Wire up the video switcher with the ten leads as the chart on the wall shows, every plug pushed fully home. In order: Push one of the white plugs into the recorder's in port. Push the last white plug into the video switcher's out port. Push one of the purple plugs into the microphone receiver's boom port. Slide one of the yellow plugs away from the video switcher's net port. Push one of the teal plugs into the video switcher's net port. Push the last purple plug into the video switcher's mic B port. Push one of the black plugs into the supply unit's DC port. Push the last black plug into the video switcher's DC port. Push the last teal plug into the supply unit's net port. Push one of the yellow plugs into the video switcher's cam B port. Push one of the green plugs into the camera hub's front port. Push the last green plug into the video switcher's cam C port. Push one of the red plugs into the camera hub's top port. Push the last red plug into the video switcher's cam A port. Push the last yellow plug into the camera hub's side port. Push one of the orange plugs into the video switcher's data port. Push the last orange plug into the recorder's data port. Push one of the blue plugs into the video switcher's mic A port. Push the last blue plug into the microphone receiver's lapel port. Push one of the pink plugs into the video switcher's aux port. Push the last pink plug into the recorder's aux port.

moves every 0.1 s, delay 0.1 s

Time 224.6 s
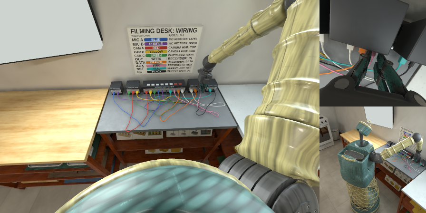C549 R582659433500600499600500505017e603512357 E476549

R512460467500499500540e484451472
R517450457501500500540e481441463
R519448455501501500530e497448454
R517459462
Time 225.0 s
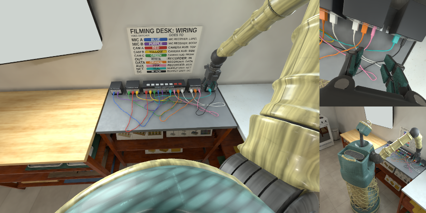C549 R587642418500600501600500506057e599493345 E476549

R513476476
R508491489
R503498497
hold
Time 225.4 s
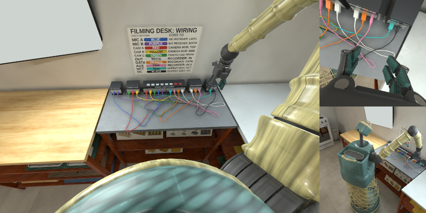C549 R592632409500600501600500505070e602482332 E476549

hold
R500499499
R499500500
hold
